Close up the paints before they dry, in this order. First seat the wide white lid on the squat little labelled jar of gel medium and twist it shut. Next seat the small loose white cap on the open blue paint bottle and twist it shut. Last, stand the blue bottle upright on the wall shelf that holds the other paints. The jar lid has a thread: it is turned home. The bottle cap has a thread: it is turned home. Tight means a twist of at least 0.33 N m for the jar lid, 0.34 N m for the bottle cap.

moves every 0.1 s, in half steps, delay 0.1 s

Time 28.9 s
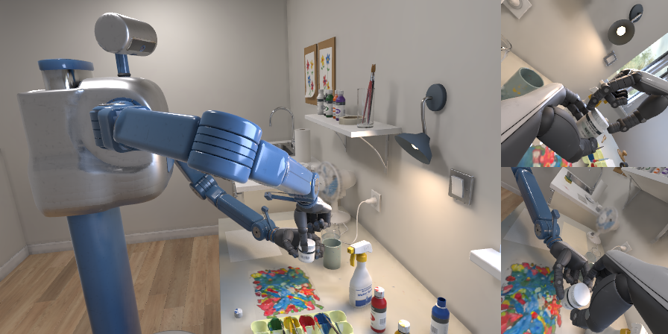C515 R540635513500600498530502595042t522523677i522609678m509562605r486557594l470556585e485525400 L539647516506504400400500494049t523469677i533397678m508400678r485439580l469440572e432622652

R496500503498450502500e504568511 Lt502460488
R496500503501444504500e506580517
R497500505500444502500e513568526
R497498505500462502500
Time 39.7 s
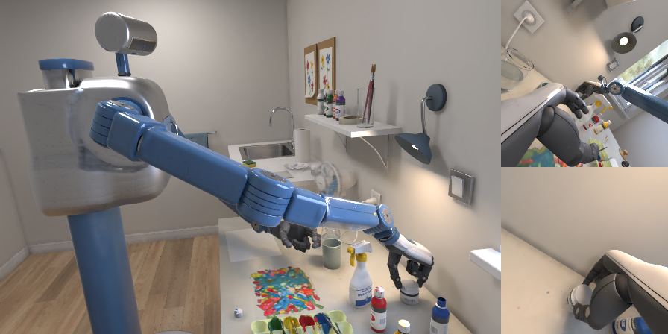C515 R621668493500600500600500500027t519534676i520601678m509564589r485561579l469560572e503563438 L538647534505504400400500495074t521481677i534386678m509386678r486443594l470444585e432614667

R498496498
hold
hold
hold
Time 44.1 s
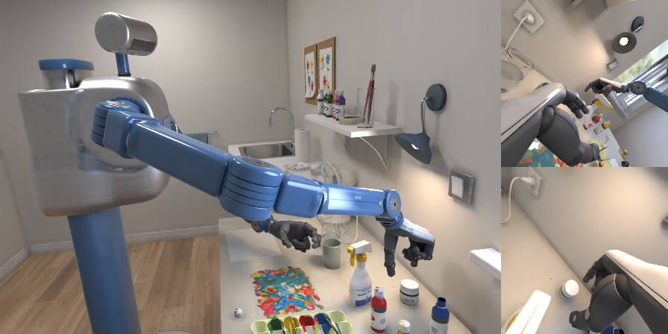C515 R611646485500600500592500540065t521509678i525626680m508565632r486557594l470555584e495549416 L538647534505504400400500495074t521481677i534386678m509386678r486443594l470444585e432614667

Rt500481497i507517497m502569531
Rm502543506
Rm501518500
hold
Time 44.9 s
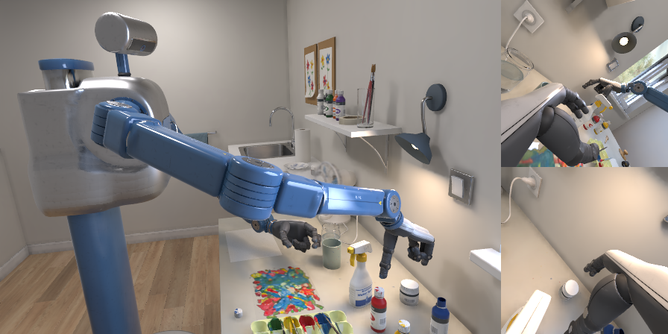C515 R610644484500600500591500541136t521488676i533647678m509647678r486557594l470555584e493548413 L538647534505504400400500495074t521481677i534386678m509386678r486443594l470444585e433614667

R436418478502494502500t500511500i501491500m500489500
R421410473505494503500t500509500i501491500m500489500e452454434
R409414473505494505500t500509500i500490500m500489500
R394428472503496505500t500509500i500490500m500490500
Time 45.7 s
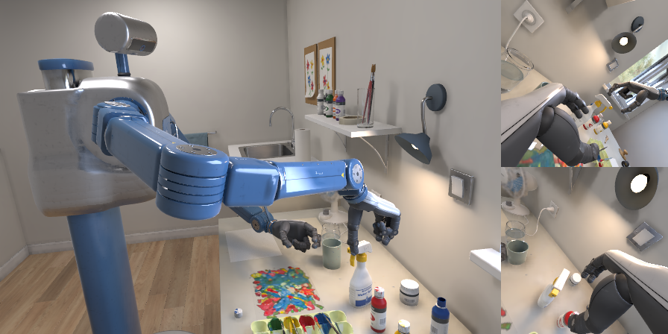C515 R574617474500600504589498546085t521514677i534621678m509619678r486557594l470555584e464534383 L538647534505504400400500495074t521481677i534386678m509386678r486443594l470444585e433614667

R371488485t500508500i500489500m500489500e419478453
R371508495501492504500t500509500i500490500m500489500
R373522505501484504500t500509500i500494500m500495500
R376542513499480504500t500508500i500494500m500495500
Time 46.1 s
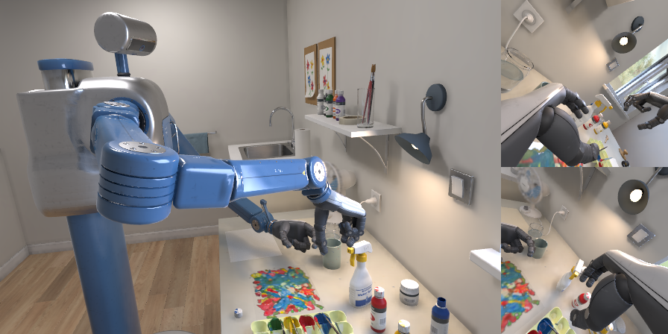C515 R548616471500600504587498549060t521525677i534607678m509605678r486557594l470555584e446530374 L538646534505504400400500495074t521481677i534386678m508386678r486443594l470444585e433614667

R382552522498480502500t500503500i500495500
R387562527498480502500i500498500m500499500
R387564529498480502500t501508498i500496499m500496499r500500498l500500499
R389564528498480500500t500502500i500499500m501500500r501500500l500500501
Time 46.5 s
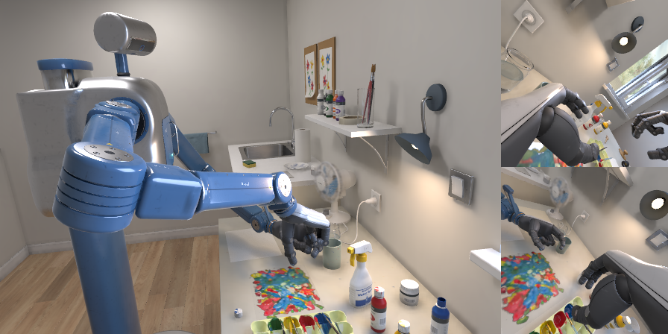C515 R525627475499600503579499561051t521530677i534602678m509602678r486557594l470555584e437531371 L538647534505504400400500495074t521481677i534386678m509386678r486443594l470444585e433614667

R387564529498480500500r500500501l500500501
R388564531498482500500i500501500r500500501
R388564531500482500500t500499500
R390566530500480500500e500514502
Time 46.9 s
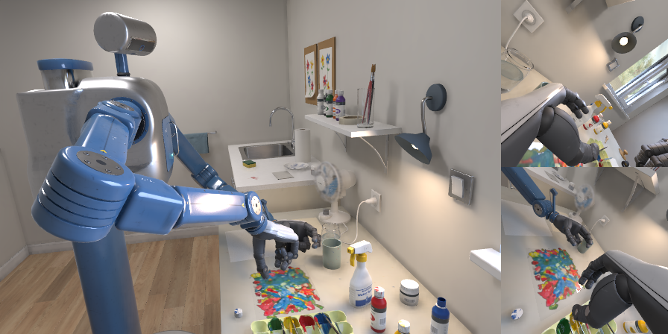C515 R502641480500600501571500571049t521531677i534601678m509602678r486557594l469555585e433534370 L538647533505504400400500495074t521481677i534386678m508386678r486443594l470444585e433614667

R393568528498478500500e507520505
R405570527498482500500
R418574520498488500500
R449564512500494500500
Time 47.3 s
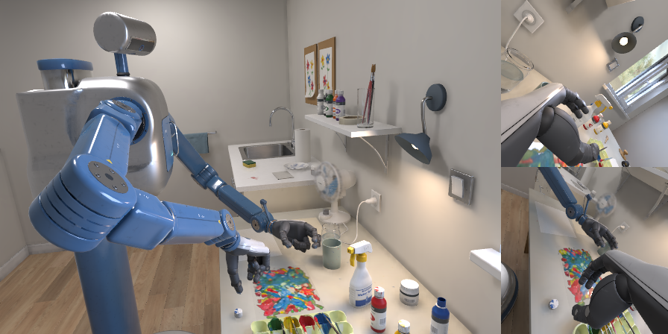C515 R482655486501600499561500580049t521531677i534601678m509602678r486557594l469555585e434540372 L538647534505504400400500495074t521481677i534386678m509386678r486443594l470444585e433614667

R479552506
R496528501
hold
hold
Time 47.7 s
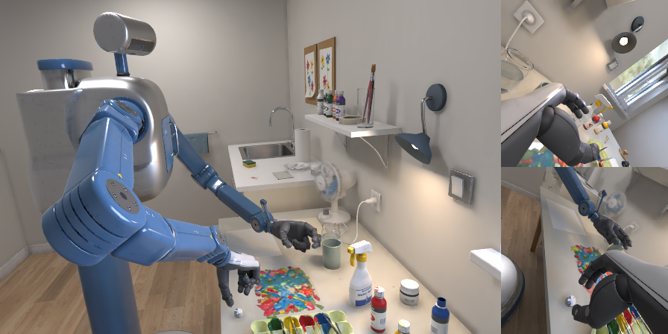C515 R478664486500600500559500581049t521531677i534601678m509602678r486557594l469555585e436544373 L538647533505504400400500495074t521481677i534386678m508386678r486443594l470444585e433614667

R498496502
hold
hold
R500498502
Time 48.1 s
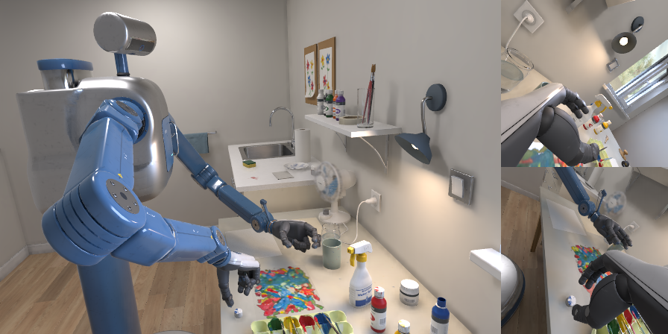C515 R478664487500600500559500581049t521531677i534601678m509602678r486557594l469555585e436544373 L538647534505504400400500495074t521481677i534386678m508386678r486443594l470444585e433614667

hold
R500498502
hold
hold
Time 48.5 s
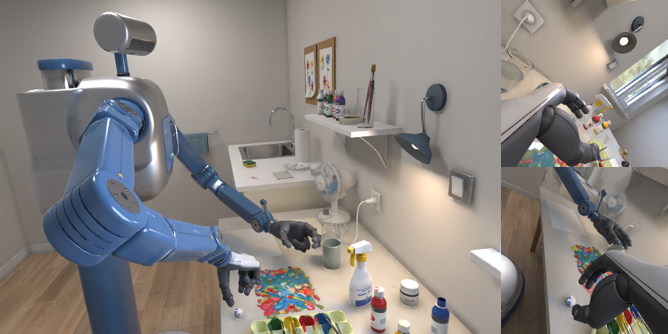C515 R479664487500600500559500581049t521531677i534601678m509602678r486557594l469555585e436544373 L538647534505504400400500495074t521481677i534386678m509386678r486443594l470444585e433614667

hold
R496516501t500501500m499499500
R494532501t501508499i500497500m499496499r500500498l501500499
R492546500t500502500i500499500m500498500r500500499l501500500
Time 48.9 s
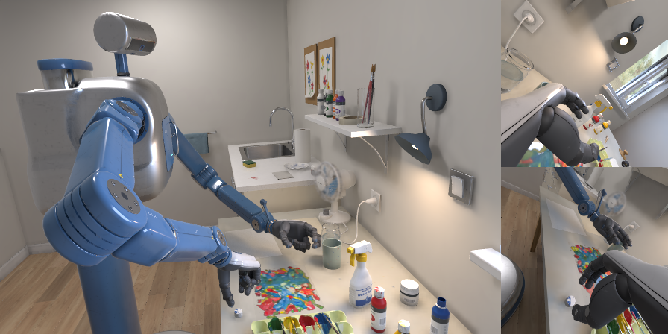C515 R478666487500600500559500581048t521532677i534601678m509601678r486557594l469555585e437546373 L538647534505504400400500495074t521481677i534386678m509386678r486443594l470444585e433614667

R494546499t500505499i500498500m500498499l500500499
R494540501t500498500m500500501r500500501l500500501
R496530501t500498500l500500501
R496526501l501500500
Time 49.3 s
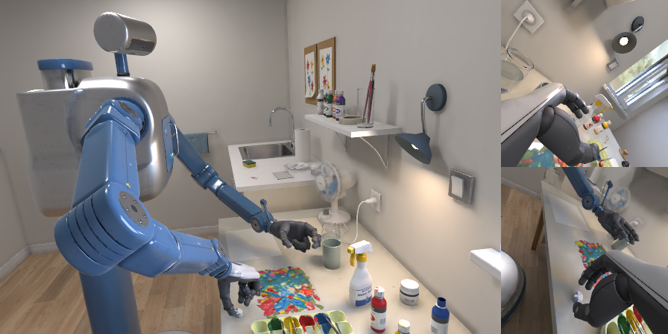C515 R478675486500600500559500581042t522536676i534599678m509599678r486557594l470555585e438551375 L538647533505504400400500495074t521481677i534386678m508386678r486443594l470444585e433614667

R498522500
R496514503m500500499
hold
R498502500i500501500
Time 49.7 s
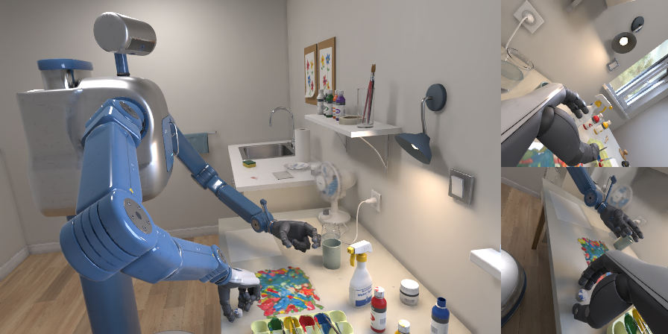C515 R477679486500600500559500581044t521533676i534598678m509599678r486557594l470555585e438553376 L538647534505504400400500495074t521481677i534386678m509386678r486443594l470444585e433614667

hold
Rt500501500i500500501m500499500
Rt500504500i500497500m500496500
R498498500i500496500
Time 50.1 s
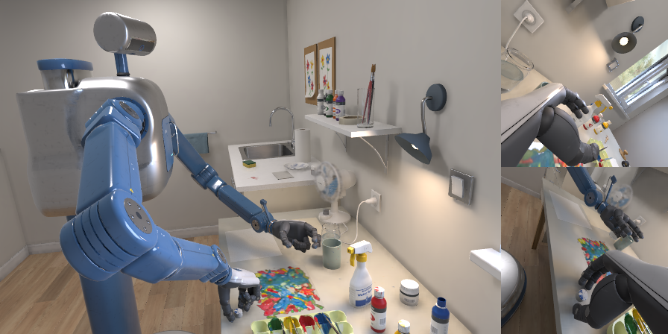C515 R478679486500600500559500581043t521534676i534598678m509599677r486557594l470555585e438553376 L538647534505504400400500495074t521481677i534386678m508386678r486443594l470444585e433614667

Rt500504500i500495500m500496500
Rt500504500i500496500m500496500
Rt500504500i500496500m500496500
Rt500504500i500495500m500496500
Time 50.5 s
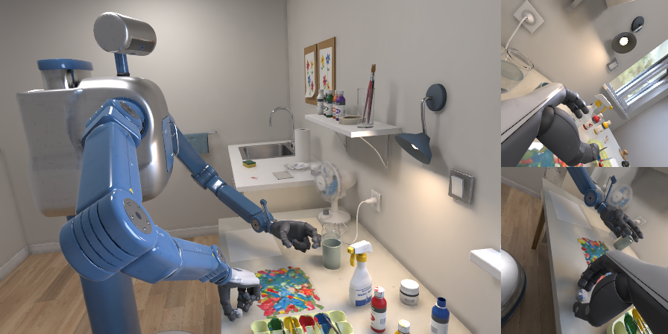C515 R478679486500600500559500581033t521539676i534593678m509593678r486557594l470555585e438552376 L538647533505504400400500495074t521481677i534386678m509386678r486443594l470444585e433614667

Rt500504500m500496500
Rt500504500i500495500m500496500
Rt500504500i500495500m500496500
R498496500t500504500i500495500m500496500
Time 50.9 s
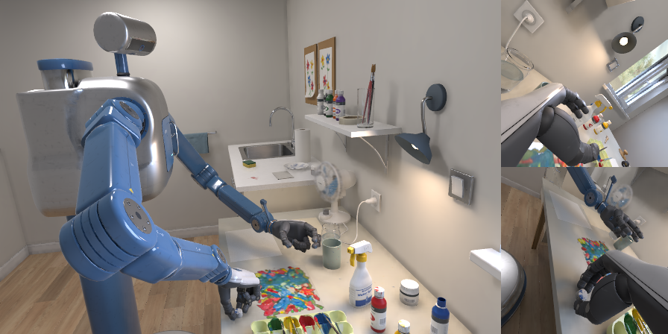C515 R477679486500600499559500581023t521543677i534587678m509588678r486557594l470555585e438552376 L538647534505504400400500495074t521481677i534386678m509386678r486443594l470444585e433614667

R498478500t500504500i500495500m500496500
R504458499t500501500i500499500m501500500
R533438491500506500500t501515495i499493497m500494497r500500498l500500498
R564434483500516500500t503530489i497487495m499487494r500500496l500500496e507458493
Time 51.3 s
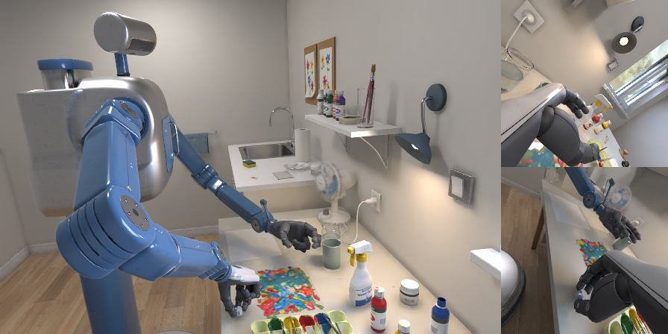C515 R478673486500600500560500580020t522544677i534584678m509586678r486557594l470555585e437548374 L538647533505504400400500495074t521481677i534386678m509386678r486443594l470444585e433614667

R593438477500530500500t504540483i496481492m498482491r500500496l501500496
R609450472498540500500t504537485m499482491r500500496l501501496
R614458469498542500500i497480492m500481491r500500496l501501496
R616460469498540498500r500500496
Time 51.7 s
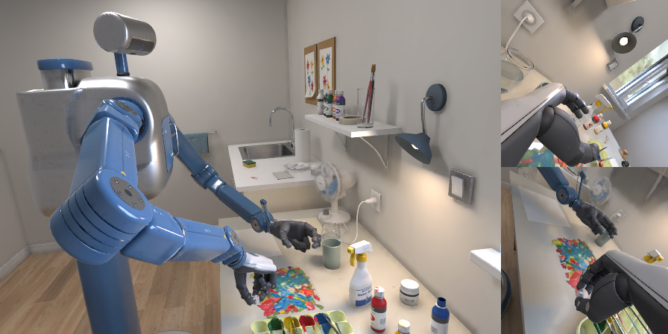C515 R498662480499600499576501565015t522548675i533583678m508585677r486557589l470556580e439543374 L538647534505504400400500495074t521481677i534386678m509386678r486443594l470444585e433614667

R616460469497538496500t503536485r500501496l500501497
R616460471497538496500r499501496l500501497
R618462468497538496500e542502516
R618462468497540496500i495482493r499501497l500501497
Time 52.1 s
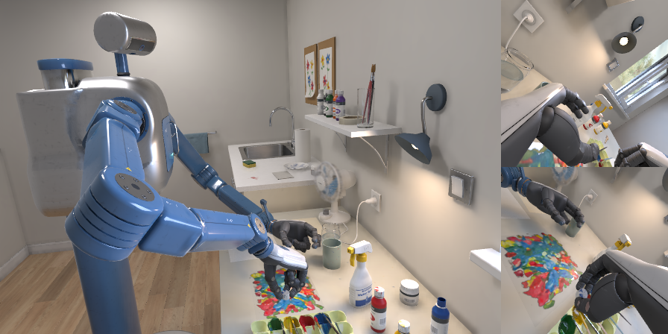C515 R522655474499600499591501542015t523548676i535582677m510585677r486557583l470558575e445543376 L538647533505504400400500495074t521481677i534386678m509386678r486443594l470444585e433614667

R618460468497540496500
R616460471498542498500
R616458470498546498500r500502498l500501499
R615456471497552496500e567512538
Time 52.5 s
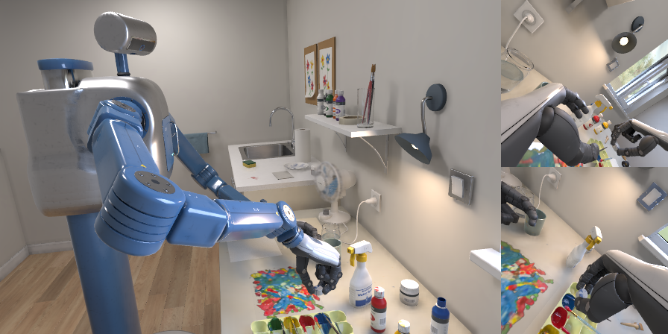C515 R546647467499600499599501514015t523548676i534583678m510585677r486558581l469558573e455545381 L538647533505504400400500495074t521481677i534386678m509386678r486443594l470444585e433614667

R608454470497562496500
R605456473497568496500r500502499
R609466474498566498500
R617478472498558498500e588524572
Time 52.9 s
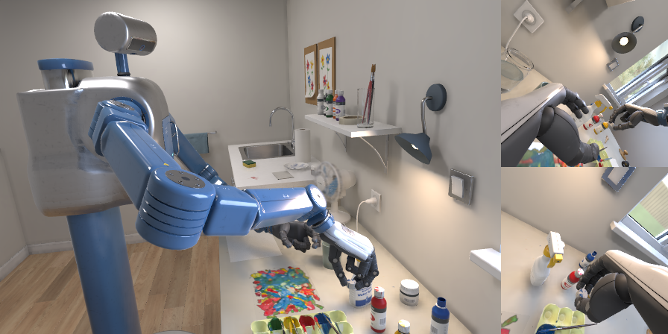C515 R569639460499600500596501471015t523548676i534583678m510585677r486561579l469559572e469548390 L538647533505504400400500495074t521481677i534386678m509386678r486443594l470444585e433614667

R621490472496546499500e584522575
R623496473497536496500e581520578
R621502474497532496500e578522584
R621506474497532495500e578522593
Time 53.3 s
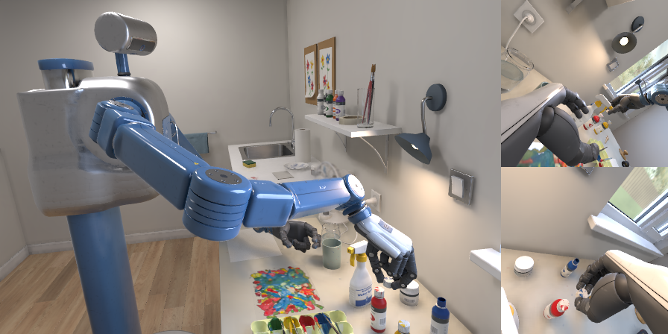C515 R594638454498600501582502443015t523548676i534583678m510585677r486561579l469559572e484551404 L538647533505504400400500495074t521481677i534386678m509386678r486443594l470444585e433614667

R614512479497526495500e572520596
R605518483497518495500e566522597
R578520492e551518582
R549522500
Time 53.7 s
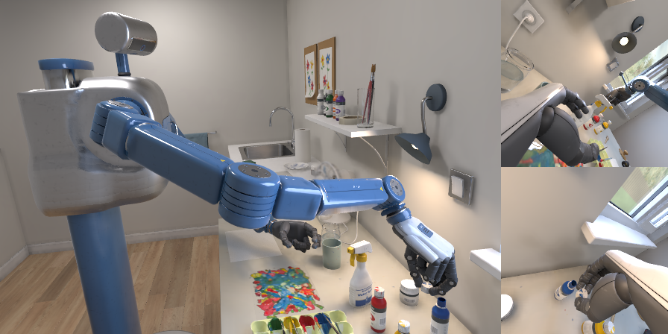C515 R617641450498600501572503430015t523548676i534583678m510585677r486561579l469559572e497554422 L538647534505504400400500495074t521481677i534386678m509386678r486443594l470444585e432614667

R519516502
hold
R496500501
Rt502536485
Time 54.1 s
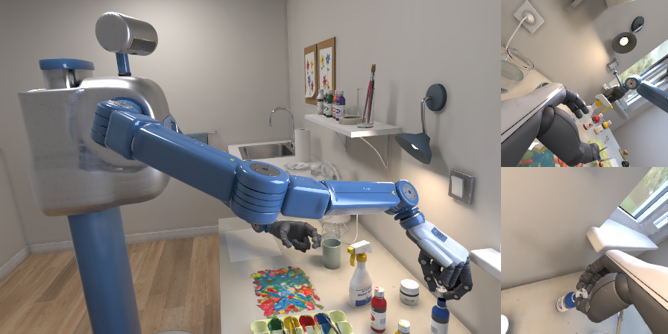C515 R621643450499600500572501430015t523548676i534583678m510585677r486561579l469559572e498555425 L538647533505504400400500495074t521481677i534386678m508386678r486443594l470444585e432614667

hold
hold
R496498503495500495500
R493500505487500488500
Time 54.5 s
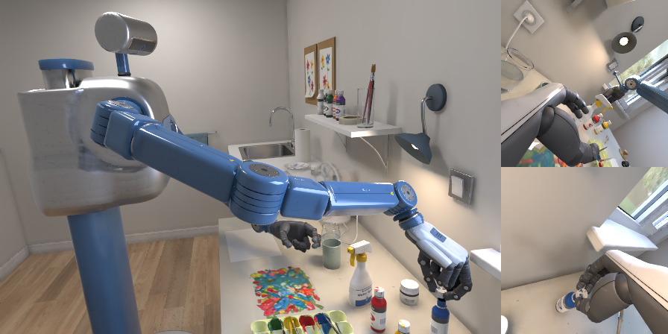C515 R622644450500600500572500430015t523548676i534583678m510585677r486561579l469559572e498556424 L538647534505504400400500495074t521481677i534386678m509386678r486443594l470444585e432614667

R489502508482500481500
R488502511479500478500
R489504508482500481500
R493504505490500490500
